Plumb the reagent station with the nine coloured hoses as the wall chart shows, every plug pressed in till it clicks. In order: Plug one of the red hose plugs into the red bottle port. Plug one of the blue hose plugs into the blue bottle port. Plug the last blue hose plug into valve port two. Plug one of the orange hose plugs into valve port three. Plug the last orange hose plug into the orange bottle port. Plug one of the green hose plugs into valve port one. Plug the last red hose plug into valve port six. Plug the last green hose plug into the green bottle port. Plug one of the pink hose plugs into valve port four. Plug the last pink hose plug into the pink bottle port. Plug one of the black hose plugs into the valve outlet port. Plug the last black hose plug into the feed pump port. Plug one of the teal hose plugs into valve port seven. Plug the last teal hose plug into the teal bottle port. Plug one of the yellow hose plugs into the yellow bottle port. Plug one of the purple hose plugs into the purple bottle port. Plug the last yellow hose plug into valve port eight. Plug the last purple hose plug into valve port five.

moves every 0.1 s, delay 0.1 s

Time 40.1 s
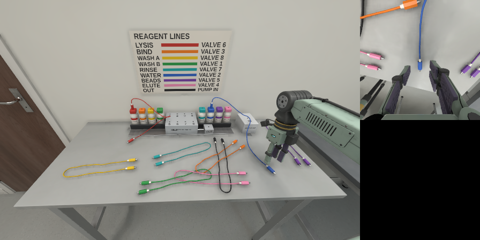C536 R597611340505599486594500534045e585548259 E506536

hold
R500503500500500500478
R500507500
R500515500
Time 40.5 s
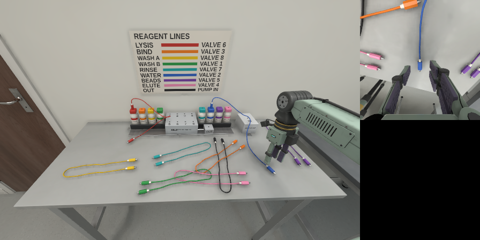C536 R597611340505599487594500534044e585548258 E506536

R500522499
R500523499
R500518500e502506499
R500510500e501502500
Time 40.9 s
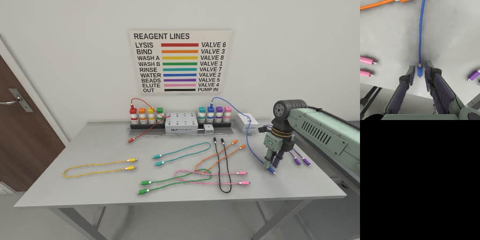C536 R597620340505599486594500534023e586552258 E506536

R500505500e500500499
R500502500
hold
hold
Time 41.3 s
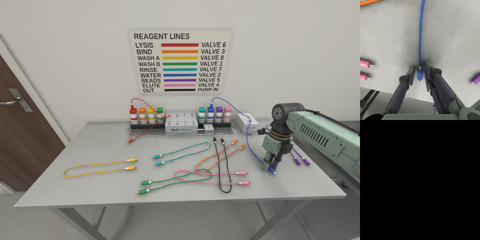C536 R597622340505599487594500534023e586553258 E506536

R500500500500499500477
hold
hold
hold
hold
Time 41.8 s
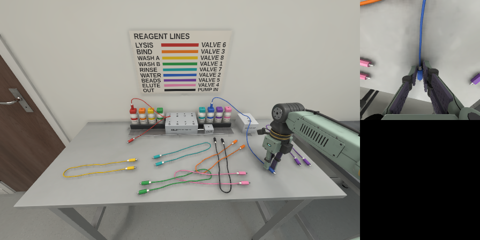C536 R597622340505599487594500535014e586553258 E506536

hold
R500499500
R500497500
R500491500
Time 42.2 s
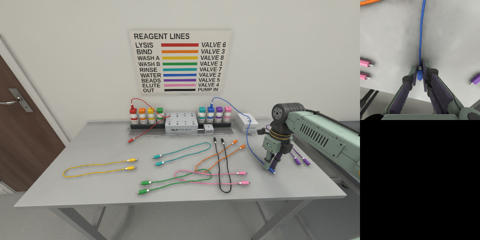C536 R597622340505599487594500535013e586553258 E506536

R500482500
R500476500
R500475500
R500480500
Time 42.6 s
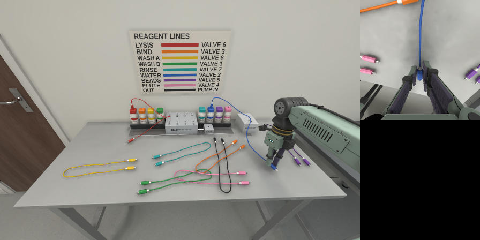C536 R597615340505599487594500535013e586550258 E506536

R500487500
R500494500
hold
hold
